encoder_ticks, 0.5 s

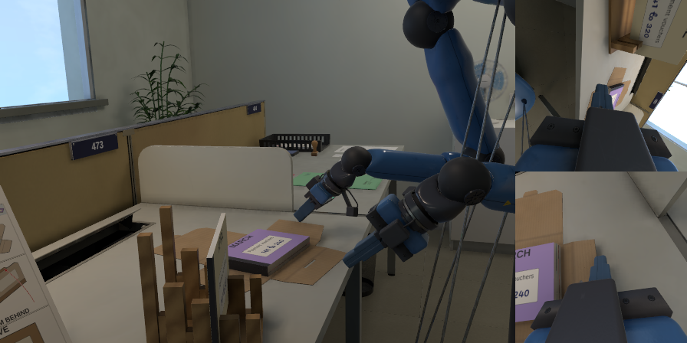R joints 1 -30 129 -27 -62 40, 378 -310 793, 58 -41 -70, -58 -81 0, 0. L joints 12 -37 141 31 -64 48, 360 168 857, 69 -33 -64, 58 -29 77, 0. Torso joints 608. Base. Camera 563 948 1176, -6 -98 -20, -100 7 -4
2056,1705,3513,1736,1343,2500,0,2183,1628,3650,2403,1318,2600,0,608,0,0,2048

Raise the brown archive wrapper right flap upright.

1961,1757,3570,1704,1204,2530,0,2183,1628,3650,2403,1318,2599,0,608,0,0,2048
